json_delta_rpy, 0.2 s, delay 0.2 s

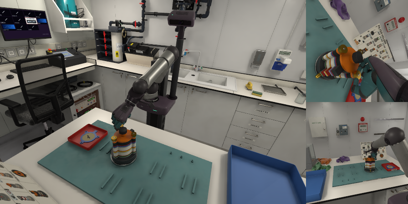R 588 75 164, 1 -34 -94, 100 3 0, 9, tips 17 29 106, 18 64 108, 6 44 73, -9 40 65, -21 39 58. Base. Camera 1087 473 661, -81 -35 -47, -43 90 6

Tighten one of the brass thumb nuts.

{"arm": {"position": {"x": -1.2, "y": 0.4, "z": -0.3}, "rotation": {"roll": 0.0, "pitch": 0.1, "yaw": -8.0}, "grip": 0.00, "thumb": {"thumb_x": 0.5, "thumb_y": 1.4, "thumb_z": -0.9}, "index": {"index_x": 0.1, "index_y": -1.4, "index_z": -0.3}, "middle": {"middle_x": 0.0, "middle_y": 0.0, "middle_z": -1.2}, "ring": {"ring_x": 0.0, "ring_y": 0.0, "ring_z": -1.4}, "little": {"little_x": -0.2, "little_y": 0.5, "little_z": -1.1}}}
